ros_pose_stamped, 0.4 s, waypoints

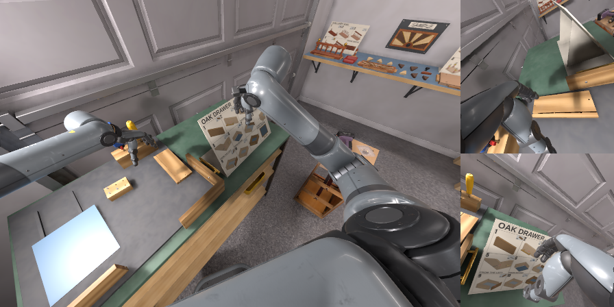R 560 -231 304, 0 -2 -100, 100 0 0, 60, tips 17 9 124, 27 85 125, 6 85 124, -16 86 121. L 637 166 161, -12 -2 -99, -82 56 9, 96, tips 17 12 122, 29 -101 125, 6 -106 125, -18 -106 121. Base. Camera 124 -26 635, 62 -22 -75, -33 -94 0
right_pose: {position: {x: 0.5599, y: -0.2310, z: 0.3044}, orientation: {x: 0.707, y: 0.708, z: -0.006, w: 0.006}}
right_gripper: {position: 0.0595}
right_thumb: {thumb_x: 0.0170, thumb_y: 0.0089, thumb_z: 0.1239}
right_index: {index_x: 0.0270, index_y: 0.0846, index_z: 0.1249}
right_middle: {middle_x: 0.0056, middle_y: 0.0854, middle_z: 0.1244}
right_ring: {ring_x: -0.0161, ring_y: 0.0856, ring_z: 0.1209}
left_pose: {position: {x: 0.6371, y: 0.1663, z: 0.1612}, orientation: {x: 0.469, y: -0.881, z: -0.019, w: 0.060}}
left_gripper: {position: 0.0960}
left_thumb: {thumb_x: 0.0166, thumb_y: 0.0121, thumb_z: 0.1221}
left_index: {index_x: 0.0285, index_y: -0.1007, index_z: 0.1252}
left_middle: {middle_x: 0.0056, middle_y: -0.1064, middle_z: 0.1248}
left_ring: {ring_x: -0.0179, ring_y: -0.1059, ring_z: 0.1212}
base: {forward: 0.0000, left: 0.0000, turn_left: 0.000}

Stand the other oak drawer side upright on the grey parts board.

right_pose: {position: {x: 0.5599, y: -0.2310, z: 0.3043}, orientation: {x: 0.707, y: 0.708, z: -0.006, w: 0.006}}
right_gripper: {position: 0.0599}
right_thumb: {thumb_x: 0.0171, thumb_y: 0.0087, thumb_z: 0.1239}
right_index: {index_x: 0.0267, index_y: 0.0848, index_z: 0.1249}
right_middle: {middle_x: 0.0056, middle_y: 0.0857, middle_z: 0.1245}
right_ring: {ring_x: -0.0163, ring_y: 0.0854, ring_z: 0.1209}
left_pose: {position: {x: 0.6950, y: 0.1131, z: 0.0737}, orientation: {x: 0.241, y: -0.970, z: 0.021, w: 0.030}}
left_thumb: {thumb_x: 0.0167, thumb_y: 0.0130, thumb_z: 0.1218}
left_index: {index_x: 0.0293, index_y: -0.1054, index_z: 0.1233}
left_middle: {middle_x: 0.0056, middle_y: -0.1060, middle_z: 0.1247}
left_ring: {ring_x: -0.0179, ring_y: -0.1063, ring_z: 0.1212}
